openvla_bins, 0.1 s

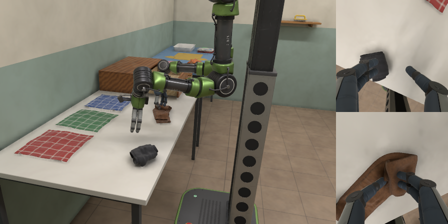R -42 -40 1735, 6 86 50, 50 -46 73, 23, tips 0 -21 146, 12 19 147, -12 19 147. L -143 56 1215, -17 92 34, -15 -37 92, 59, tips 0 39 146, 12 -38 147, -12 -38 146. Base. Camera 642, 3 -93 -37

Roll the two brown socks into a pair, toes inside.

128 127 128 128 128 128 46 128 128 128 128 129 128 128 128 128 128 128 128 128 128 128 120 128 128 128 128 128 128 128 128 128 128 128 128
